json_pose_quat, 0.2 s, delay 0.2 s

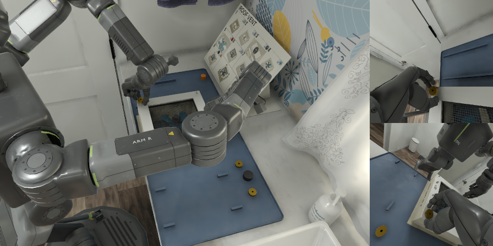R 502 -205 114, 0 0 -100, -90 43 0, 29, tips 15 25 124, 24 69 125, 6 70 125, -10 40 66, -22 39 59. L 386 70 113, 0 0 -100, 13 -99 0, 29, tips 15 -25 124, 24 -69 125, 7 -69 125, -10 -40 66, -21 -39 60. Base. Camera 38 -630 822, 42 53 -74, 80 -61 2
{"right": {"position": [0.502, -0.205, 0.114], "rotation": [0.001, 0.535, -0.845, 0.002], "gripper": 0.029, "thumb": [0.015, 0.025, 0.124], "index": [0.024, 0.069, 0.125], "middle": [0.006, 0.070, 0.125], "ring": [-0.010, 0.040, 0.066], "little": [-0.022, 0.039, 0.059]}, "left": {"position": [0.386, 0.070, 0.113], "rotation": [0.002, 0.998, 0.065, -0.001], "gripper": 0.029, "thumb": [0.015, -0.025, 0.124], "index": [0.024, -0.069, 0.125], "middle": [0.007, -0.069, 0.125], "ring": [-0.010, -0.040, 0.066], "little": [-0.021, -0.039, 0.060]}, "base": [0.000, 0.000, 0.000]}

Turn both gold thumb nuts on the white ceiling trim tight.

{"right": {"position": [0.503, -0.205, 0.114], "rotation": [0.000, 0.534, -0.845, 0.002], "gripper": 0.016, "thumb": [0.015, 0.030, 0.125], "index": [0.024, 0.062, 0.125], "middle": [0.007, 0.062, 0.125], "ring": [-0.010, 0.040, 0.065], "little": [-0.021, 0.039, 0.059]}, "left": {"gripper": 0.015, "thumb": [0.015, -0.032, 0.124], "index": [0.024, -0.062, 0.125], "middle": [0.007, -0.062, 0.125]}}
